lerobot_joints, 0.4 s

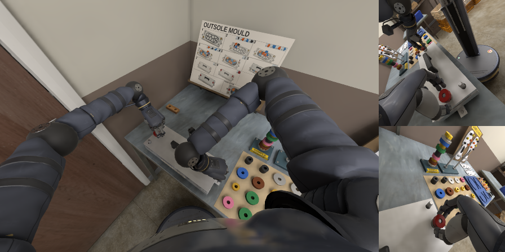R joints 88 20 -120 129 89 -98 -146, 281 -159 83, 0 0 -100, -23 -97 0, 27, tips 14 26 124, 24 68 125, 7 68 125, -10 40 64, -21 39 58. L joints 74 12 -86 52 112 -92 -108, 537 50 86, 1 1 -100, 83 55 1, 39, tips 15 -20 124, 24 -74 126, 6 -74 126, -10 -41 62, -22 -39 55. Torso joints 725. Base. Head -14 52. Camera 123 -18 629, 60 -15 -79, -25 -97 0
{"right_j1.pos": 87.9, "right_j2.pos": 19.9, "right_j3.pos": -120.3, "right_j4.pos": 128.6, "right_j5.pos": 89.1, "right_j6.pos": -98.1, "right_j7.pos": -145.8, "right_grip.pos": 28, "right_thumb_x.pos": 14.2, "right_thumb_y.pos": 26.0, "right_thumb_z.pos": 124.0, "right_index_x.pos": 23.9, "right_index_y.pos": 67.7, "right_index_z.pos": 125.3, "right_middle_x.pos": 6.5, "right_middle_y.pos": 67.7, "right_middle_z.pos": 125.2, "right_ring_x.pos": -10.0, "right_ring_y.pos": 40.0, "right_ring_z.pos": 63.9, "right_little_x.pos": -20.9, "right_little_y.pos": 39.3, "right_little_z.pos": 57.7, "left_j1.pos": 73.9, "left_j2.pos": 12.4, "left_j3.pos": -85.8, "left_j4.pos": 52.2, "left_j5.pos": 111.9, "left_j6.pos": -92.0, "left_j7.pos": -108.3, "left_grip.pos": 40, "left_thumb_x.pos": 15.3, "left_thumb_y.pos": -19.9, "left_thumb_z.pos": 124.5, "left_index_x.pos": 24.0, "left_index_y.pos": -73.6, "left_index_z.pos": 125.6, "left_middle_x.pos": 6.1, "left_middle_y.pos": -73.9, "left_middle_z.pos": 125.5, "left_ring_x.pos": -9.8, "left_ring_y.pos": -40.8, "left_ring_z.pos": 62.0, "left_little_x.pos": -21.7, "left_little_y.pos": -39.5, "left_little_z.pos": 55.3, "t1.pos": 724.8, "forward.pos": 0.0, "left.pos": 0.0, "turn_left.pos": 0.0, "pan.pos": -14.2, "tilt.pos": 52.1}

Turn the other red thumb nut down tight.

{"right_j1.pos": 84.3, "right_j2.pos": 33.7, "right_j3.pos": -113.1, "right_j4.pos": 120.2, "right_j5.pos": 105.0, "right_j6.pos": -87.4, "right_j7.pos": -120.5, "right_grip.pos": 13, "right_thumb_x.pos": 16.4, "right_thumb_y.pos": 35.9, "right_thumb_z.pos": 122.1, "right_index_x.pos": 22.9, "right_index_y.pos": 60.7, "right_index_z.pos": 124.3, "right_middle_x.pos": 6.5, "right_middle_y.pos": 61.7, "right_middle_z.pos": 123.2, "right_ring_x.pos": -9.9, "right_ring_y.pos": 39.9, "right_ring_z.pos": 59.1, "right_little_x.pos": -20.6, "right_little_y.pos": 39.3, "right_little_z.pos": 53.9, "left_j1.pos": 70.3, "left_j2.pos": 27.1, "left_j3.pos": -83.4, "left_j4.pos": 74.1, "left_j5.pos": 108.4, "left_j6.pos": -66.2, "left_j7.pos": -69.2, "left_grip.pos": 41, "left_thumb_x.pos": 15.5, "left_thumb_y.pos": -20.2, "left_thumb_z.pos": 124.6, "left_index_x.pos": 23.9, "left_index_y.pos": -72.9, "left_index_z.pos": 125.6, "left_middle_x.pos": 6.1, "left_middle_y.pos": -74.0, "left_middle_z.pos": 125.5, "left_ring_x.pos": -9.8, "left_ring_y.pos": -41.1, "left_ring_z.pos": 65.6, "left_little_x.pos": -20.5, "left_little_y.pos": -37.7, "left_little_z.pos": 57.5, "t1.pos": 725.6, "forward.pos": 0.0, "left.pos": 0.0, "turn_left.pos": 0.0, "pan.pos": -14.1, "tilt.pos": 52.0}
